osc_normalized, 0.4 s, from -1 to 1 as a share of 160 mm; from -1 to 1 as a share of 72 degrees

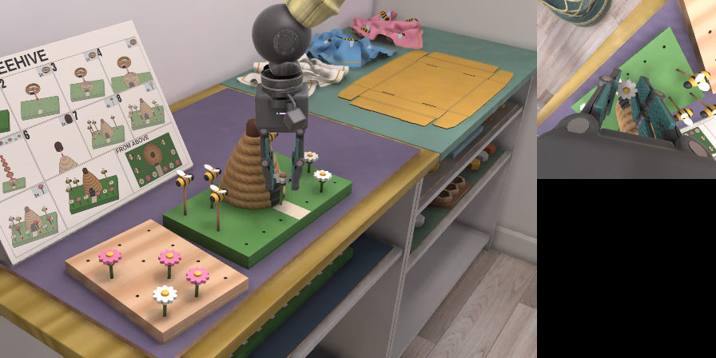R 640 -167 885, -6 -1 -100, 95 31 -6, 28. Camera 350 752 1414, 28 -83 -49, -94 -35 5

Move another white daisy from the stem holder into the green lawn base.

[-0.009, -0.017, -0.074, -0.001, 0.002, 0.004, 0.70]
